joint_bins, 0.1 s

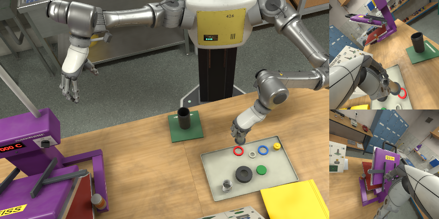R joints 101 79 -49 65 -113 106 -150, 629 -479 505, 0 0 -100, 87 -50 0, 104, tips 9 -10 133, 25 112 135, 7 113 135, -11 113 131. L joints 66 46 -44 113 76 -76 14, 634 61 178, 0 1 -100, -50 86 1, 23, tips 15 -30 134, 26 -70 135, 7 -68 135, -11 -47 60. Torso joints 725. Camera 1267 -87 1321, -54 -12 -83, -4 99 -12

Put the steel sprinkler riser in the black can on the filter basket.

128 128 128 128 128 128 128 255 128 128 128 128 128 128 128 128 128 128 128 128 134 123 124 132 125 126 140 19 128 128 128 128 128 128 128 128 128 128 128 128 128
